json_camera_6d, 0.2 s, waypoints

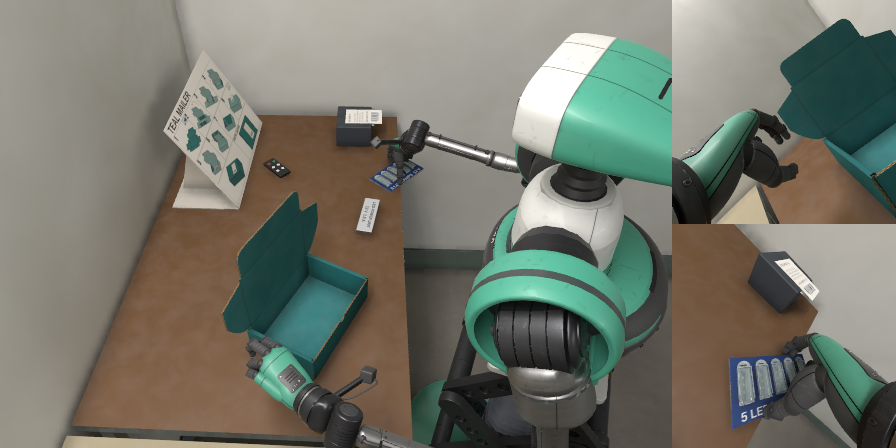R 179 -163 1585, 0 70 71, -13 -70 70, 90, tips 15 -5 124, 23 98 125, 6 100 125, -10 40 66, -21 39 60. L -133 259 1003, -51 15 85, 53 83 17, 39, tips 15 -20 124, 24 -74 125, 7 -74 126, -10 -40 66, -21 -39 60. Base. Camera 1028, -2 -71 -71
{"right": {"position": [0.179, -0.163, 1.585], "rotation": [-0.991, 0.094, -0.095, -0.134, -0.704, 0.697], "gripper": 0.090, "thumb": [0.015, -0.005, 0.124], "index": [0.023, 0.098, 0.125], "middle": [0.006, 0.100, 0.125], "ring": [-0.010, 0.040, 0.066], "little": [-0.021, 0.039, 0.060]}, "left": {"position": [-0.133, 0.259, 1.003], "rotation": [0.678, -0.538, 0.501, 0.531, 0.830, 0.174], "gripper": 0.039, "thumb": [0.015, -0.020, 0.124], "index": [0.024, -0.074, 0.125], "middle": [0.007, -0.074, 0.126], "ring": [-0.010, -0.040, 0.066], "little": [-0.021, -0.039, 0.060]}, "base": [0.000, 0.000, 0.000]}

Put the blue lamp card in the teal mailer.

{"right": {"position": [0.183, -0.154, 1.585], "rotation": [-1.000, 0.004, 0.012, 0.006, -0.694, 0.720], "gripper": 0.087, "thumb": [0.015, -0.005, 0.124], "index": [0.023, 0.098, 0.126], "middle": [0.004, 0.094, 0.127], "ring": [-0.010, 0.040, 0.067], "little": [-0.020, 0.039, 0.060]}, "left": {"position": [-0.133, 0.258, 1.003], "rotation": [0.678, -0.537, 0.501, 0.530, 0.830, 0.173], "gripper": 0.039, "thumb": [0.015, -0.020, 0.124], "index": [0.024, -0.074, 0.125], "middle": [0.007, -0.074, 0.125], "ring": [-0.010, -0.040, 0.066], "little": [-0.021, -0.039, 0.060]}, "base": [0.000, 0.000, 0.000]}
